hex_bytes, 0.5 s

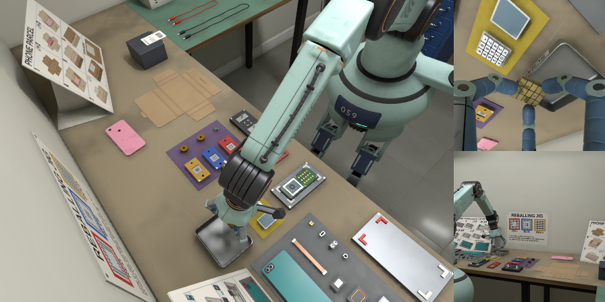R -28 673 280, -14 98 13, -70 0 -72, 36, tips 0 -25 132, 23 13 132, -23 12 133. Base. Camera 1548, -5 81 58, 100 6 0

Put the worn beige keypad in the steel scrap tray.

7B5A8C9987F975F7ACD9F800800800800800800800800800800800800
